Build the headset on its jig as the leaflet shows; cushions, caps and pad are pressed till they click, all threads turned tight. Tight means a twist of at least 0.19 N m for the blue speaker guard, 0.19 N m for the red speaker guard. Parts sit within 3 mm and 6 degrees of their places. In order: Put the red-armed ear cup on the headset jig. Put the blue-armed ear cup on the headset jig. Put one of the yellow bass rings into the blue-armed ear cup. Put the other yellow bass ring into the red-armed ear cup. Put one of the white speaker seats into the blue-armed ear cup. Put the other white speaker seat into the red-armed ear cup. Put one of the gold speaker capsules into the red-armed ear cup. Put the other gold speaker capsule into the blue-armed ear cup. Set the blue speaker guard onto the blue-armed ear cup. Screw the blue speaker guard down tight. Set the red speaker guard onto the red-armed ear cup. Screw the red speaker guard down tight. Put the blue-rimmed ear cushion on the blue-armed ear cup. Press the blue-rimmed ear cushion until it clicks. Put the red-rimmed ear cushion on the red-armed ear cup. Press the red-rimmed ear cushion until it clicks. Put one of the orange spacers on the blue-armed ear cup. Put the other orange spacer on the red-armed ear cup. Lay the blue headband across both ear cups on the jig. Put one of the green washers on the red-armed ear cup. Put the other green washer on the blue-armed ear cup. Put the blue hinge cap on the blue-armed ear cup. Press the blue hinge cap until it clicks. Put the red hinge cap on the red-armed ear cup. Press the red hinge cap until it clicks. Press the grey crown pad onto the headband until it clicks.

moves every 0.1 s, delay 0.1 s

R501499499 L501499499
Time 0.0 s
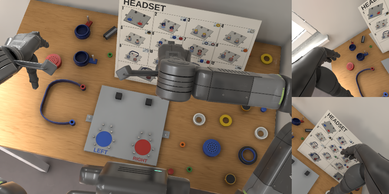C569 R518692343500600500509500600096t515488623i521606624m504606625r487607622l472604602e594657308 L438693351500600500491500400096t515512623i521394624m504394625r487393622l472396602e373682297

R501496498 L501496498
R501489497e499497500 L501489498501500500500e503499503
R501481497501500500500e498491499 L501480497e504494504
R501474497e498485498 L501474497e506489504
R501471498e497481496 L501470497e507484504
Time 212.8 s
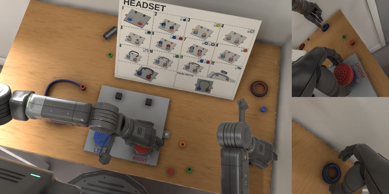C569 R589757305500600500598500478068t514505624i523588626m507589625r490540566l479539560e559728234 L504758312501600501401501488062t515492624i524415625m506415625r490460562l479460555e403717326

L500500501501448500500r500500502l500501504e520532464
L500500500501449500500r500500502
L499499500501464500500r500500502
L499500500500483501500r500500502
Lr500500502
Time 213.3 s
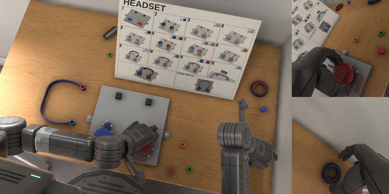C569 R590758305500600500598500478068t514505624i523588626m507589625r490540566l479539560e559728234 L504757312501600501430502428062t515492624i523415625m506415625r490460565l478461559e411729311

L499500501
hold
hold
L499500500500502500500t500498500i500502500m500502500
L499500500500503500500t500495500i500505500m500505500
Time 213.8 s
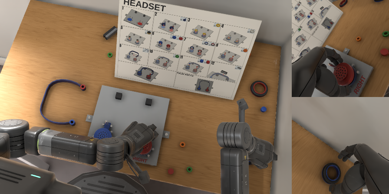C569 R589757305500600500598500478068t514505624i523588626m507589625r490540566l479539560e559728234 L504757312500600501431501428061t515491624i523415625m506415625r490460566l478461559e412729311

L499500501500505500500
L499499500500509500500t500495500i500505500m500505500e495494510
L499499500500524500500t500496500i500505500m500505500
L500500500500540500500t499500500i500501500m500501500
L499500501499549500500t500494500i500502500m500502500r500500499
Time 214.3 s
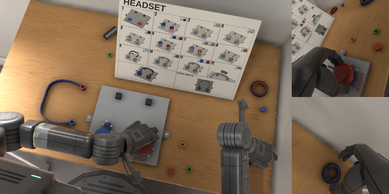C569 R589757305500600500598500478068t514505624i523588626m507589625r490540566l479539560e559728234 L504758312500600502407501463053t516488625i524421625m506420626r490460566l478461559e406724319

L499499500499551500500t500488499i500504500m500504499r500500497l501499498
L499499501499551500500t500484498i500506499m500507498
L500499501499551499500t500486498r500500497l501499497
L500499501499550499500t500485498i499508499m500509498r500500497
L500498500499549499500r500500497l500500498
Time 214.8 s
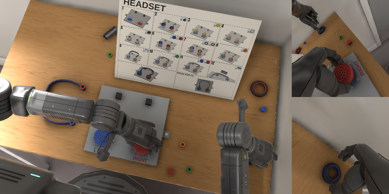C569 R589757305500600500598500478068t514505624i523588626m507589625r490540566l479539560e559728234 L504758312500600501408500540050t516486624i524421625m506421625r490460562l479460556e406706335

L500498500499550500500t499485498m500508499r500500497l500500498
L500499500499551500500r500500497l500500498
L500499500499551500500
L499498499499549500500r500499497l500499498
L499498499499534500500
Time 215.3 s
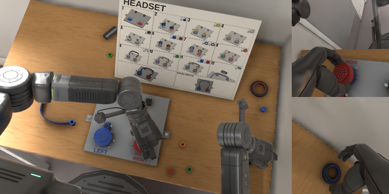C569 R589758305500600500598500478068t514505624i523588626m507589625r490540566l479539560e559728234 L504758312501600500471500596050t516486624i524421625m506421625r490460558l479460553e424699336

hold
L499499500500503500500r499499499l500499498
hold
hold
L500499499t499491499i500504500m500504499
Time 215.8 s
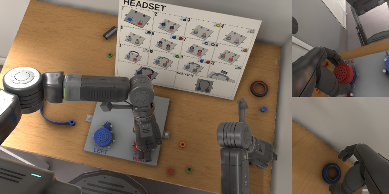C569 R589757305500600500598500478068t514505624i523588626m507589625r490540566l479539560e559728234 L504758312501600499483501599050t516486624i524421625m506421626r490458556l478458551e428699335

L500499499500495500500t500499500i500501500m500501500l500500501
L499499499500478500500t500501500i500499500m500499500r501500500
L499499500500460500500t500501500i500498500m500498500
L498499500500450499500t500502500i500497500m500498500e457506505
L499499500500448499500t501502500i500497500m500497500
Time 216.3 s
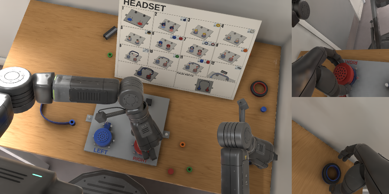C569 R589757305500600500598500478068t514505624i523588626m507589625r490540566l479539560e559728234 L504758312500600500441500581055t515489624i524419625m506419626r491458557l478458552e416701337

L499499499500449499500t500504500i500496500m500496500r500502502l501502502e466516494
L500499499500451500500t500502500r499501506l500501503e473527485
L500499500500450500500l501503504
L500499501500448499500r500500504l501501505
L499500500500447499500r500500502
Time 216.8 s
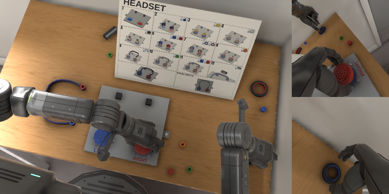C569 R589757305500600500598500478068t514505624i523588626m507589625r490540566l479539560e559728234 L504758312501600500400501496062t515491624i524415625m506415626r490460563l479461557e403713330

L499500501500447500500r500500502e510535466
L499499501500447500500r500500502l500500502
L500499501501449500500r500500502e528527466
L499500500501466501500r500500502
L499500500501485501500
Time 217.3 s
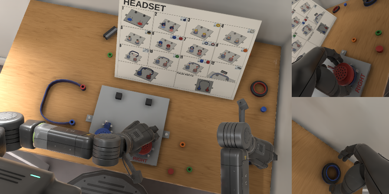C569 R589758305500600500598500478068t514505624i523588626m507589625r490540566l479539560e559728234 L504757312501600501429502430062t515491624i524415625m506415626r490460565l479461560e411728314

hold
hold
hold
hold
L500500501500502500500t500498500i500502500m500502500
L499500501500503500500t500495500i500505500m500505500
